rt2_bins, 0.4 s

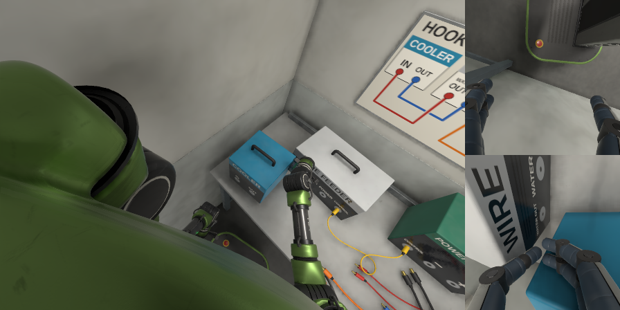R 571 -14 1039, 48 18 -86, -86 27 -42, 0, tips 0 -9 145, 12 8 147, -12 7 146. L 117 219 745, 2 0 -100, -100 0 -2, 126, tips 0 75 145, 12 -74 147, -12 -74 147. Base. Head 32 61. Camera 83 28 1830, 41 26 -87, 53 -85 0

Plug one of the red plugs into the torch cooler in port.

0 131 131 128 129 127 133 255 128 128 128 128 128 128 128 129 129 128 128 128 128 128 128 0 128 128 128 128 128 128 128 128 128 128 128 128 128 128
